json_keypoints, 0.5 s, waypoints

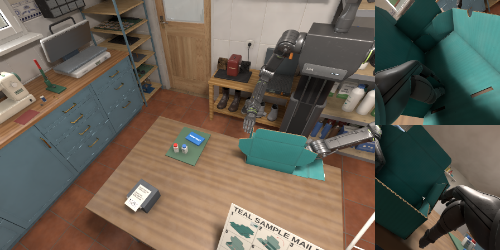R 434 -244 930, 73 13 -67, 66 12 74, 81, tips 12 -9 104, 17 88 105, 3 88 105, -11 87 102, -23 86 87. L 502 -4 864, 0 -7 -100, -41 91 -7, 0, tips 14 -36 103, 17 -47 105, 3 -43 102, -10 -39 101, -23 -43 91. Base. Camera 1258 -70 1832, -55 -43 -71, -53 84 -9
{"right": {"points": [346.2, -259.9, 1011.0, 400.5, -250.2, 893.2, 466.9, -237.8, 967.7], "thumb": [12.4, -9.0, 103.7], "index": [16.9, 87.6, 104.7], "middle": [3.3, 87.8, 105.3], "ring": [-10.7, 87.1, 102.4], "little": [-23.5, 86.4, 86.6]}, "left": {"points": [501.4, 4.6, 983.6, 497.7, 5.2, 863.2, 505.8, -13.0, 864.5], "thumb": [14.4, -35.7, 102.5], "index": [17.3, -46.7, 104.9], "middle": [3.0, -42.8, 102.4], "ring": [-10.3, -38.6, 100.6], "little": [-23.1, -43.4, 91.1]}, "base": [0.0, 0.0, 0.000]}

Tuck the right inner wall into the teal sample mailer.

{"right": {"points": [375.1, -223.1, 1022.2, 432.3, -209.5, 913.8, 472.9, -198.3, 951.4], "thumb": [13.2, 22.8, 107.1], "index": [16.7, 71.0, 108.1], "middle": [3.3, 77.9, 106.5], "ring": [-10.7, 81.1, 102.4], "little": [-23.5, 82.1, 89.3]}, "left": {"points": [500.0, 5.2, 974.9, 495.5, 6.9, 854.6, 503.6, -11.3, 855.7], "thumb": [16.6, -62.1, 86.9], "index": [16.3, -29.0, 96.7], "middle": [3.9, -38.1, 100.1], "ring": [-10.1, -37.6, 100.1], "little": [-23.2, -43.4, 91.2]}}
